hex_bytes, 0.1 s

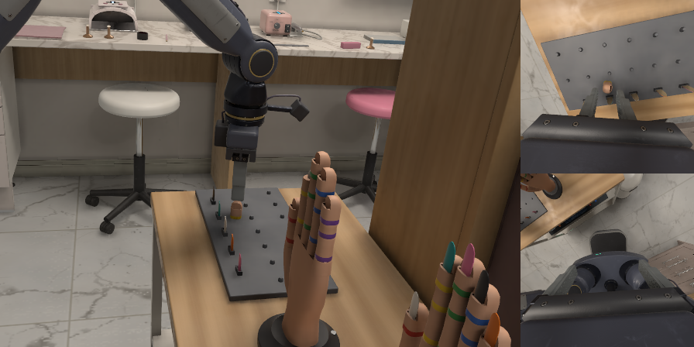R -202 50 373, 0 100 0, -18 0 -98, 110. L 3 428 885, 0 100 1, -2 1 -100, 31. Camera 493, 4 41 91, 100 -9 0

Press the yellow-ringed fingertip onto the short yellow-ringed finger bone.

800800800800800800000800800800800800800B6D
